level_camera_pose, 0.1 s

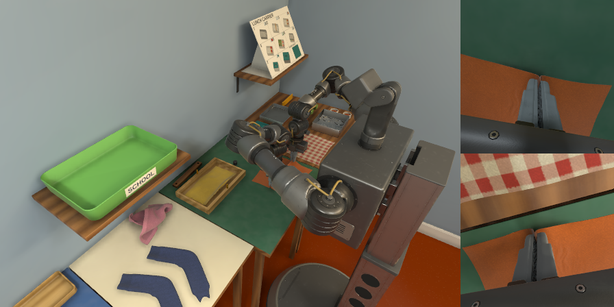R 324 964 1174, 0 100 0, 81 0 -59, 2. L 191 964 991, 0 100 0, -81 0 59, 2. Base. Camera 991, 0 62 79, 100 1 0
R581741543500600500581500441002 L548741498500600500419500559002 B500500500

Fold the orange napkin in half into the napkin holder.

R579728545500600500581500442006 L545728499500600500419500559005
